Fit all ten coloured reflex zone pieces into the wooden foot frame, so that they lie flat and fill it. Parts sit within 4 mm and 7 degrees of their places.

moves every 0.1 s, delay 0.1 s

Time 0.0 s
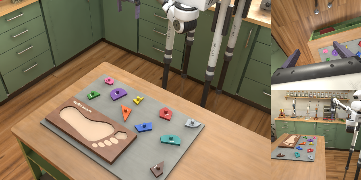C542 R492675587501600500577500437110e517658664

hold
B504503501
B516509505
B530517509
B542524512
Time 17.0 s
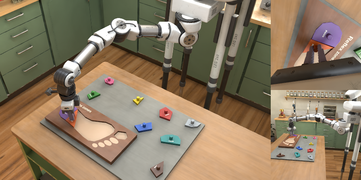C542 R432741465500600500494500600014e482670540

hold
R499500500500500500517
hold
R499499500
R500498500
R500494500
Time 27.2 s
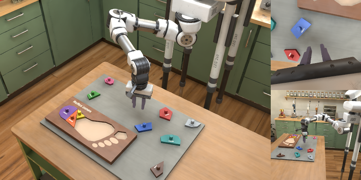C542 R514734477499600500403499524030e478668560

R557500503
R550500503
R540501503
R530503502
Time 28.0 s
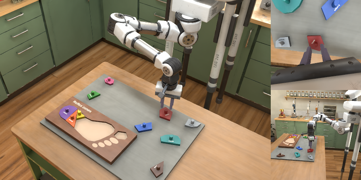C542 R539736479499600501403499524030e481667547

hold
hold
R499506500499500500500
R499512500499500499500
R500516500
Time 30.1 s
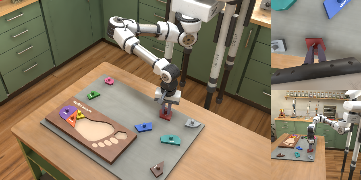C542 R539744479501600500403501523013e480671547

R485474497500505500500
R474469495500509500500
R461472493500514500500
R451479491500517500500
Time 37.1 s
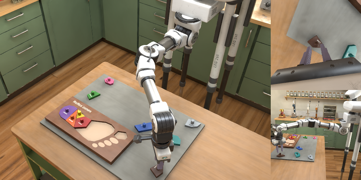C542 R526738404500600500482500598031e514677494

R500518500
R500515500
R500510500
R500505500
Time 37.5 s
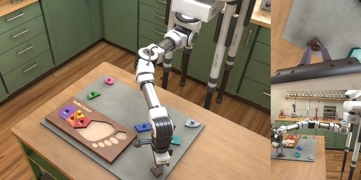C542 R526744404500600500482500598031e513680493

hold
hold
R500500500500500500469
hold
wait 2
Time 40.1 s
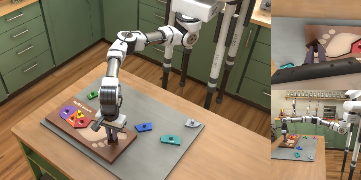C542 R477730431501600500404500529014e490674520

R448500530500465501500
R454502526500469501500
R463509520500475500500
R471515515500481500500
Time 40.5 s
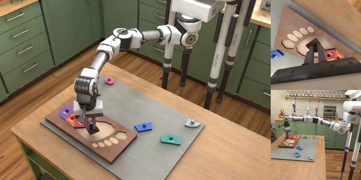C542 R453731444500600500403500476014e485677529

R483517509500489500500
R492515504500495501500
R498510502
R499504500
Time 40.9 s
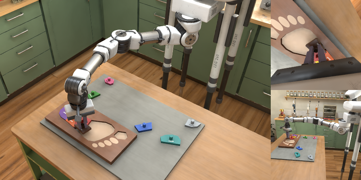C542 R447737447500600500407500462014e484680530

R499500500500500500500
hold
hold
R500498500
R500496500
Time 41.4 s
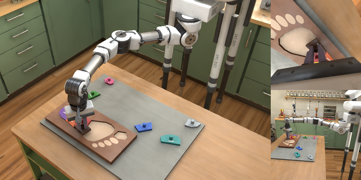C542 R447737447500600501407500462014e484680530

R500496499
hold
hold
hold
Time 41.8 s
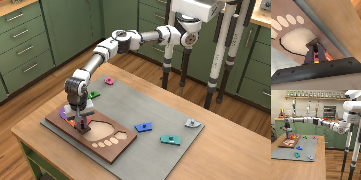C542 R447736447500600501407500462014e484679530

R501501500
R501503500500501500500
R501505500
R500506500
R500506500
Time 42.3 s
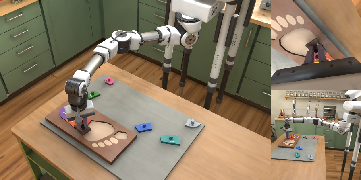C542 R447738447500600501407500463014e484680530

R499506500
R499505500
R499504500
R499504500
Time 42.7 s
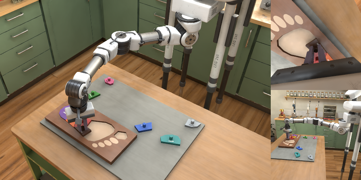C542 R447740447500600500407500463014e484681530

hold
hold
hold
hold
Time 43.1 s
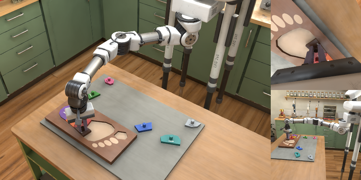C542 R447741447500600501407501463014e484681530

R499499499499500500516
hold
R500498499
R500497499
R500494499
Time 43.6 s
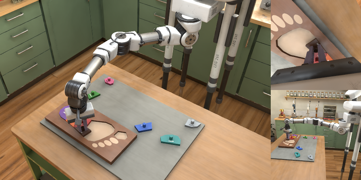C542 R447740447501600500407501463017e484681530

R500490502
R500486511
R501484523
R501489541
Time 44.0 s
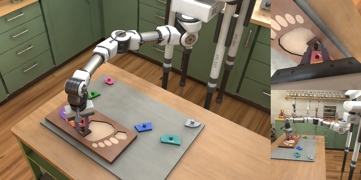C542 R447736450500600500407500463030e482678535

R502495556
R503499570500500500500
R504500578500499500500
R505501580
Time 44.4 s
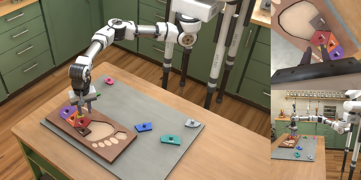C542 R448734474500600500407499463030e477675564

R505501577
R504502566
R503503553
R502505533
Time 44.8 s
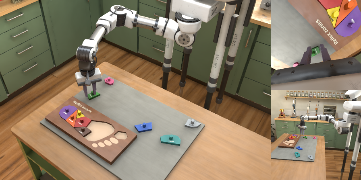C542 R450734502500600499407499462030e480674591

R500506517
R500505506
hold
hold
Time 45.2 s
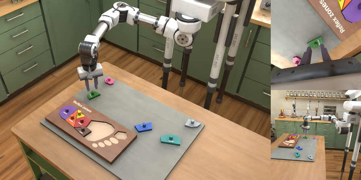C542 R450736509500600500407500462030e482675595

hold
R500506500
R500512500
R500517500
R500517500
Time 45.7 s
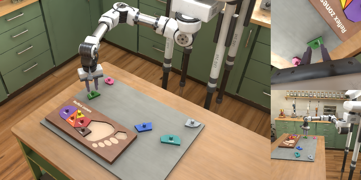C542 R450739509501600500407500462030e481677594

R500514500
R500510500
R500505500
R500502500
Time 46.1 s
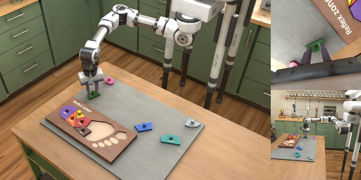C542 R450745509501600500407500462030e481679594

hold
R500500500500500500470
hold
hold
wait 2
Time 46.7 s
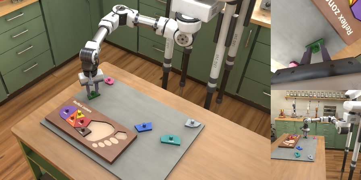C542 R450745509501600500407500462016e481679595

hold
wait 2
R500493497
R501484491500498500500
R503474476500494500500
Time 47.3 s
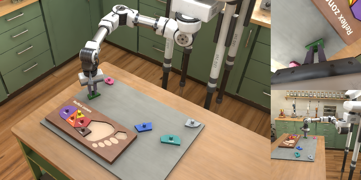C542 R450743509500600500407500462014e481678593

R505469460500491500500
R507471443500487501500
R509479432500485500500
R510489427500483500500
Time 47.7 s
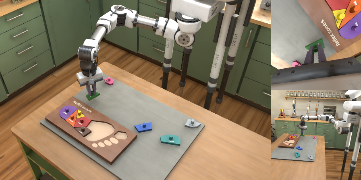C542 R452732491500600500414500449014e478673574

R509498428500483500500
R508508436500485501500
R506516448499488501500
R503519468499493501500
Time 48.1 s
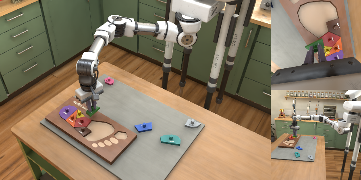C542 R456732463500600501427501431014e478676549

R501517484499497500500
R500510495
hold
hold
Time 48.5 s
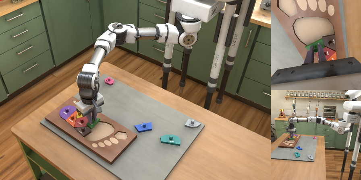C542 R456737457500600500431500428014e479678545

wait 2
R500502501500499500500
R500504501
R500505500
R500505500
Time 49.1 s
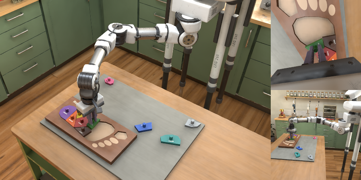C542 R456738457500600500431500427014e479679545

R500506500
R499506500
R499505500
R499503501
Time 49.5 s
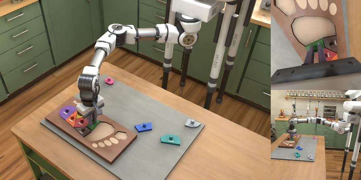C542 R456741457500600500431500427014e479680545

R500502501
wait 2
R500500500500500500516
R500499500
hold
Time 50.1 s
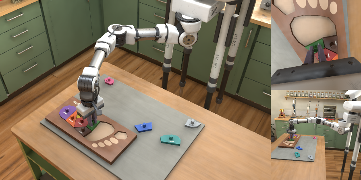C542 R456741457500600500431500427014e479680545

R500498500
R500494500
R501489500
R506484500
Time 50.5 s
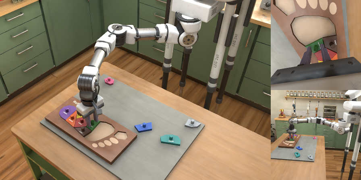C542 R456739457500600500431500427030e479679545

R512483501
R523488501
R533495502e499497509
R545499502e498500508
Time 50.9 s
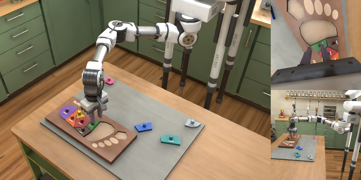C542 R465734458500600499431500427030e479676548

R554500503
R562500503
R567500504
R572500504
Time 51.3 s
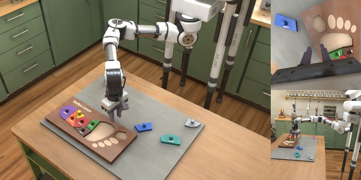C542 R489734459500600500431500428030e478675550

R576500504
R578500504
R579500504
R577500504
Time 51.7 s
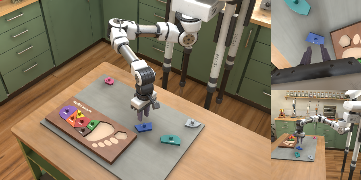C542 R520734461500600500431499428030e480672543

R575500504500499499500
R571500503
R566500503
R559500503
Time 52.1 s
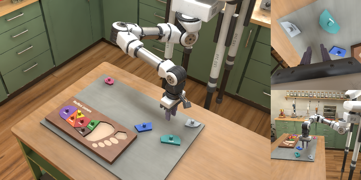C542 R549734463500600500432500427030e486669528

R551501503
R540502502
R530503502
R518505501
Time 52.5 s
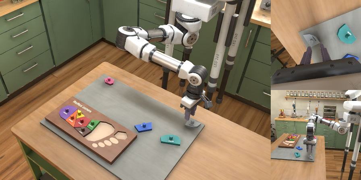C542 R566735464500600500432500427030e493668517

R509506500
hold
hold
hold
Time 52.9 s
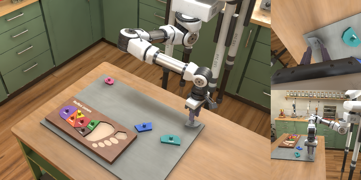C542 R568736464500600500432500427030e494668515

R500506500
R500512500
R500517501
R499517500
R500515500
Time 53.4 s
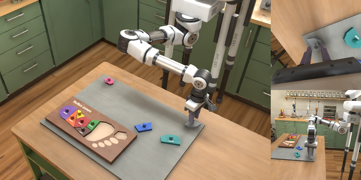C542 R568741464500600500432500427030e494671515

R500510500
R500505500
hold
hold
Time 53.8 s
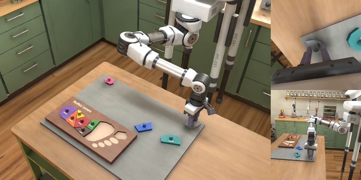C542 R568745464500600500432500427030e494672514

R500500500500500500470
hold
hold
hold
hold
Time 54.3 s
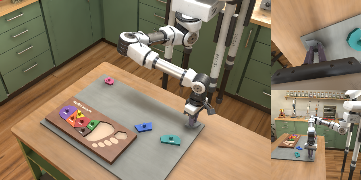C542 R568745464500600500432500427014e494672514

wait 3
R499493500
R496484500
R488474498500501500500
R479469496
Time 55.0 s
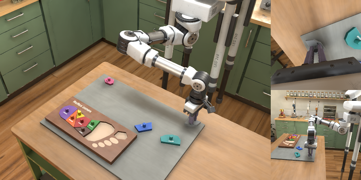C542 R566739464500600500431500427014e493670517

R468472493500502500500
R460479492500503500500
R451488490501504500500
R444495489501504500500e486507525
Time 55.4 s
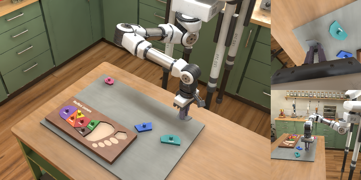C542 R551730460501600500429500430014e488667526

R437500487500505500500
R433501486500505501500
R429500485500505501500
R428500485500505501500
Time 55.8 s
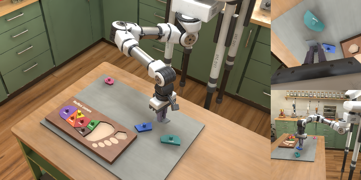C542 R524730455501600500424501435014e483670536

R427500485499505500500
R427500485499505500500
R428500486500505501500
R431500486500505501500
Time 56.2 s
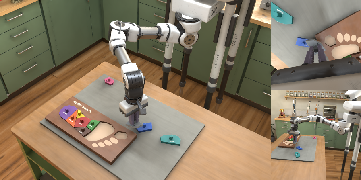C542 R495730449501600500420501440014e482672539

R437500486500505501500
R441500487500505501500
R448501488500504501500
R454502490499503501500
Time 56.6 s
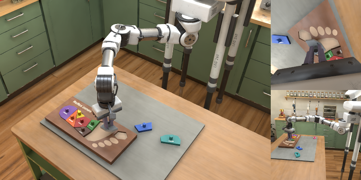C542 R470730444501600501416501446014e483675533

R465508491499502501500
R474515493500502501500
R485518495
R492515497500501500500
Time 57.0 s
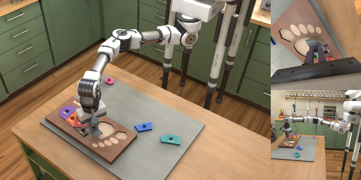C542 R459735441500600500414500448014e485678527

R498508499
R500503500
hold
R500500500
hold
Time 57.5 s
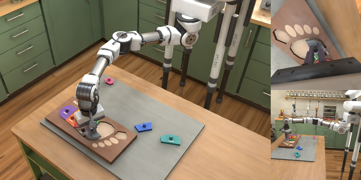C542 R458737441500600500414500449014e485679527

R501501499500499500500
R501502498
R501502499
R500502500
R500504500
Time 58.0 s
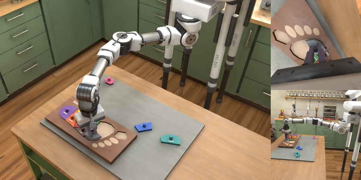C542 R458738440500600500415500448014e485680527

R500505500
R499506499
R498505499500501500500
R498505498500502500500
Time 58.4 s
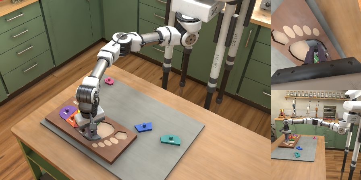C542 R458740440500600500415500448014e485681526

R497504498
R498503499500501500500
hold
R500500500
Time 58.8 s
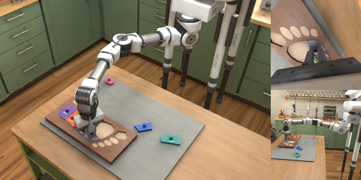C542 R457741440500600500414500450014e486682526

hold
R500500500500500500516
hold
R500499500
hold
R500498500
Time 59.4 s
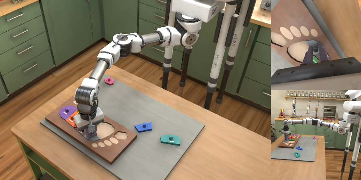C542 R457741440500600500414500450030e486681526

R500494500
R501490500
R502485500
R505483502
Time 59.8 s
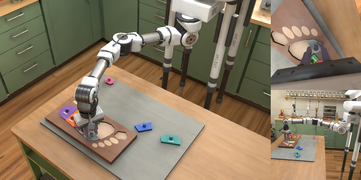C542 R457738440500600500414500450030e486680526

R517486505
R530493510
R545498514
R555499517
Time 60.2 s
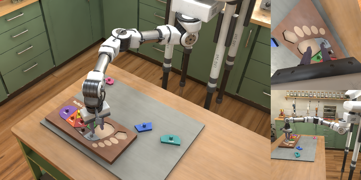C542 R468734443500600500414500450030e483676533

R563500520
R567500522
R567500521
R563500519
